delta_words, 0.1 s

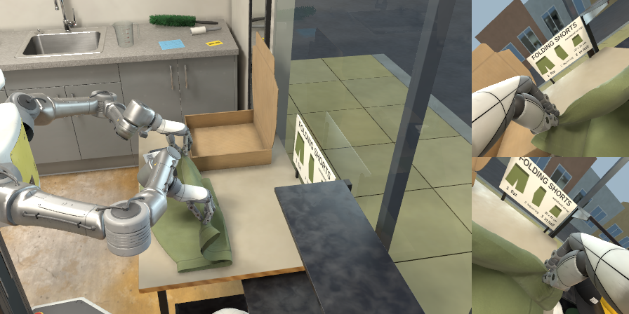R -105 993 1100, 20 98 -5, 98 -19 9, 0, tips 17 40 135, 27 55 136, 8 56 138, -11 51 132. L -196 944 1405, 22 98 4, -96 22 -18, 0, tips 17 -40 135, 25 -53 135, 6 -54 136, -11 -51 132. Base. Camera 1139, 0 57 82, 100 0 0

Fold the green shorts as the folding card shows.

R left 9 down 11 near 2 tipaway 1 cw 1 tipright 3t503525490i496487495m498488494r500501500 L left 18 down 18 near 2 tipaway 1 tipright 3t507453473i492526486m499516491 B500500500
